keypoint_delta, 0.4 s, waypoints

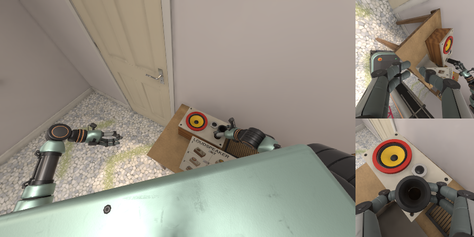R 265 657 310, -20 81 55, 94 0 35, 38, tips 0 -31 130, 12 24 131, -12 24 131. L -326 613 233, 64 75 19, 69 -66 30, 17, tips 0 17 145, 12 -16 147, -12 -17 147. Base. Camera 1670, 0 86 51, 100 0 0

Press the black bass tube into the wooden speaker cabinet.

R499531501515502504487501494t500508497i500494498m500492497 L500500500497503499503497501t500500500i500500500m500500500 B500500500
